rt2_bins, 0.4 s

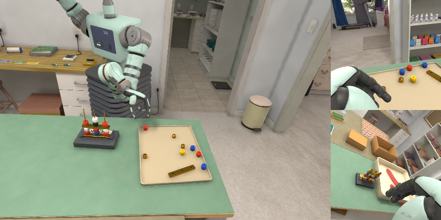R 405 4 474, 0 0 -100, 100 0 0, 81, tips 13 -10 103, 18 89 104, 3 90 105. L 400 540 113, 40 50 -77, 78 -62 0, 18, tips 13 -18 105, 13 -61 106, 5 -36 62. Base. Camera 882 936 536, -73 -44 -53, -56 82 9

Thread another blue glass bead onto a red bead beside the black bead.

0 128 128 128 128 128 128 0 128 128 128 128 128 128 128 128 128 96 189 108 129 128 169 198 128 128 128 128 128 128 128 128 128 128 128 128
